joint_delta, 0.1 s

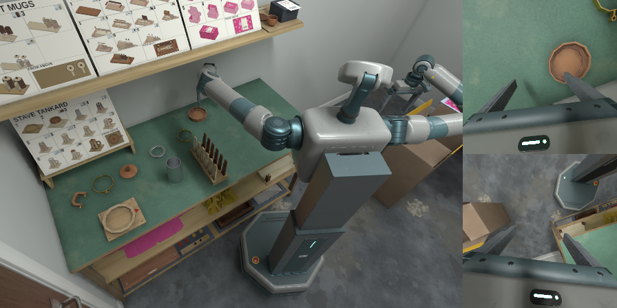R joints 51 89 -24 136 -71 108 -130, 336 -448 356, 0 0 -100, 0 100 0, 128. L joints 87 38 -119 50 109 -66 20, 741 467 66, 0 0 -100, -21 98 0, 128. Torso joints 812. Base. Camera -603 512 1226, 62 -10 -78, -9 -99 6

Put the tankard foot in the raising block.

R500500500501501500501500 L500514502504497501490500 B500500500
